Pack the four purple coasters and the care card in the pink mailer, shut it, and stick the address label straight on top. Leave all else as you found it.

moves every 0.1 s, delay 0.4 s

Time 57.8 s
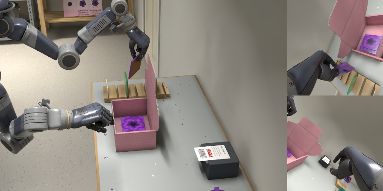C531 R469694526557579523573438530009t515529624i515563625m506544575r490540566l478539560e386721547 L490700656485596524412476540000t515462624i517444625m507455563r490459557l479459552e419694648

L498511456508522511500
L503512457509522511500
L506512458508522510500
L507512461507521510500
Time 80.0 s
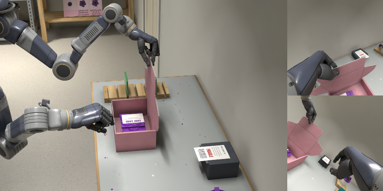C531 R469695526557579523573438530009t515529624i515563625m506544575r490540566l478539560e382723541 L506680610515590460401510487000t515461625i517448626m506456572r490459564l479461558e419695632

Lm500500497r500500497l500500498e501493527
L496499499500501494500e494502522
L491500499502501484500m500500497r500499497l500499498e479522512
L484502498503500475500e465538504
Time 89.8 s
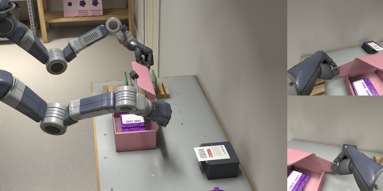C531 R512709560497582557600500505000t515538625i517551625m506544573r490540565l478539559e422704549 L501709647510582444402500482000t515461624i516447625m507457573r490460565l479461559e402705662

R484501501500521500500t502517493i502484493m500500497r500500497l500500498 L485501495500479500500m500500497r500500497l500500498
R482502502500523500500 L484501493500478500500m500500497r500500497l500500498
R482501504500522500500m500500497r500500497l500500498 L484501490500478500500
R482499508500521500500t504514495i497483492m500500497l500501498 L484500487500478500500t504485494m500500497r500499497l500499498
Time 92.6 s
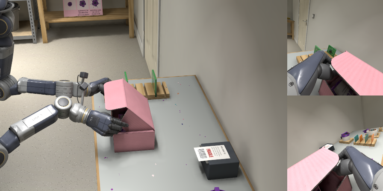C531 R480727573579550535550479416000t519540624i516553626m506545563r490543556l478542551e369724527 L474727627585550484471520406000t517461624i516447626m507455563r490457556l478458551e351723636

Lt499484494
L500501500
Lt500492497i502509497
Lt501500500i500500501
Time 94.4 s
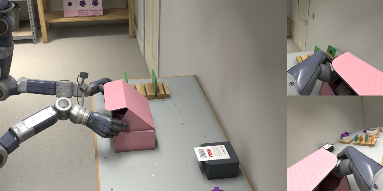C531 R481728572579550535550479416000t520539625i520553626m506545563r490543556l478542551e369724526 L474728628585551484470520407006t515468624i515437625m506457573r490460565l478461557e350723636

L481493501l500500501
L478490505
Rt494517493 L480488514
L484487525
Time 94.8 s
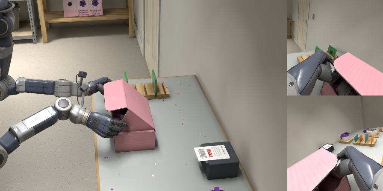C531 R481728572579550535550479416000t520539625i520553626m506545563r490543556l478542551e369724526 L472727628585551484470520407006t515468624i515437625m507457574r490460566l479461559e348723636

L491484528500502501500
L502477523500505503500
L514476516500509505500
R500501501 L524481509500514508500
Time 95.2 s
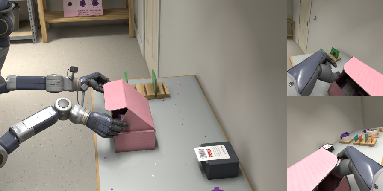C531 R480728572579550535550479416000t520539624i520553626m506545563r490543556l478542551e369724526 L462722634585551484470520407006t515468624i515437625m507457574r490460566l478461559e336720633

Rt493516493 L531485503500518511500
L535488498500520512500
L538490495500522513500
L538493491500523513500
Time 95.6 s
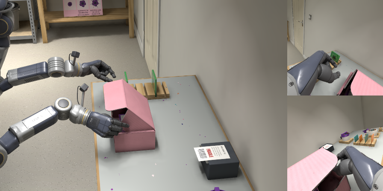C531 R480728572579550535550479416000t520539624i520553626m506545563r490543556l478542551e369724526 L466714641579556476460518410006t515468624i515437625m507457574r490460566l478461559e340721632

L536496486500523513500
L534500480500523513500
L532504473501523513500
L530509467501522512500
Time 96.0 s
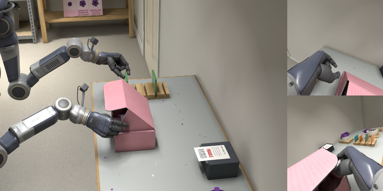C531 R481728572579550535550479416000t520539624i520553626m506545563r490543556l478542551e369724526 L482709639556569454432507428006t515468624i515437625m507457574r490460566l478461559e367723638

L528513463501522512500
L524516462501521512500
L518517465501519510500
L507518473501513507500
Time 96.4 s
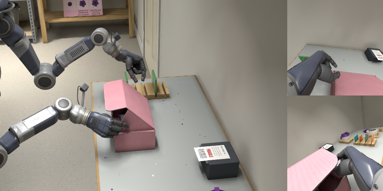C531 R481728572579550535550479416000t520539624i520553626m506545563r490543556l478542551e369723526 L496711629522577440411492456006t515468624i515437625m507457574r490460566l478461559e393715646

L498517483501507504500
L492514492501503502500
Rt492517493i500483492 L491510497
L493506499500500499500
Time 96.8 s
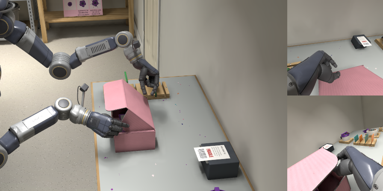C531 R481728572579550535550480416000t520539624i520553626m506545563r490543556l478542551e369723526 L504719612488579440404475486006t515468624i515437625m507457574r490460566l478461559e412702646

L496503499
L497501500500500499500
hold
hold
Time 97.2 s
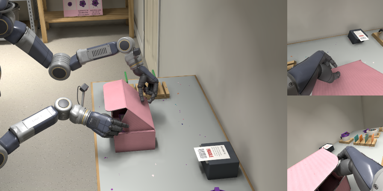C531 R481728572579550535551479416000t518539624i517552626m506545563r490543556l478542551e369723526 L501723610485579441404473489006t515468624i515437625m507457574r490460566l478461559e411703645

Rt495515494 Lt499502500
Rt497507498i501492497 Lt498502500
R499501500t500499500i500501500
Rt500499500i500502500 Lt498503500
Rt500497500i500503500
Rt499496500i499503500
Rt499494500i499508500m500499503r500499502l500499502 Lt498502501
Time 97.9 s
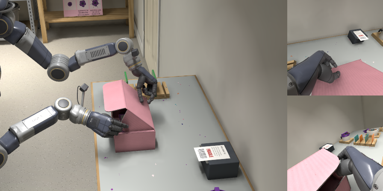C531 R480728572579550535551479416000t517538624i516553626m506545563r490543556l478542551e369723526 L500723610486579441404475489005t516468624i515437625m507457574r490460566l478461559e409705645

Rt499496500m500500504r500499504l500499503
Rt499498500i500504500m500497505l501498506 Lt497502501
Rt499499500i500501500m500499506r500499506l501499503 L499500499
Rm500501504r500499505
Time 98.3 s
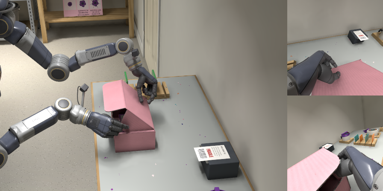C531 R481728572579551536551479417002t517534624i516558626m506544564r490542556l478542551e369723526 L501723610486579441404475489007t516469624i515437625m507457574r490460566l478461559e409705645

Rm500501504r500499505l500500502
Rt499500500r500500502
R498499500m500500502r500500502
R497498500m500500502l500500502
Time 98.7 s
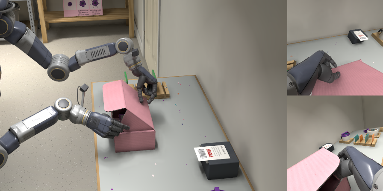C531 R480728572579551536551479417006t516532624i516562626m506543570r490541562l478540556e369723526 L501723610486579441404475489007t515469625i515437625m507457574r490460566l478461559e409704645

R493496499
R486494497
R481492493l501499501 Lt497501500
R480490489
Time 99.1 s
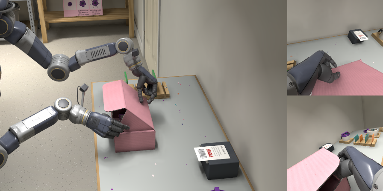C531 R480728572579551536551479416006t515531624i516562626m506544573r490540566l478540558e369723526 L501723610486579441404475489007t515469625i515437625m507457574r490460566l478461559e409704645

R484488481
R490487472
R493480473500499501500
R493469481500498502500
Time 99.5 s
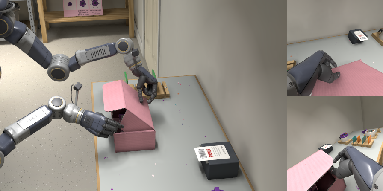C531 R473724569579551536551479416006t515531624i516562626m506543574r490540566l479539560e366722518 L501723610486579441404475489007t515469625i515437625m507457574r490460566l478461559e409704645

R491462502499495505500 Lt498501500
R487462525499491511500
R485469544498488514500
R486479555498486514500 Lt499502500
